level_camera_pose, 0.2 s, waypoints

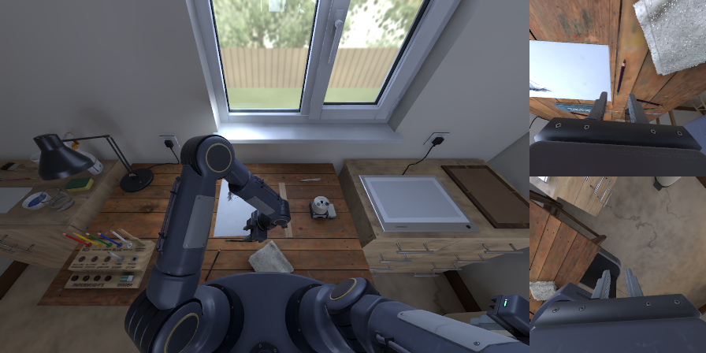R 471 497 -13, 0 100 0, 64 0 -76, 27. L -78 712 288, -57 82 -1, 1 -1 -100, 38. Base. Head 0 50. Camera 781, 0 77 64, 100 0 0
R618624247500600500564500424027 L481678322443582499501499400038 B500500500 E500500

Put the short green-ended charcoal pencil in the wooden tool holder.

L476684321443582501499500400023
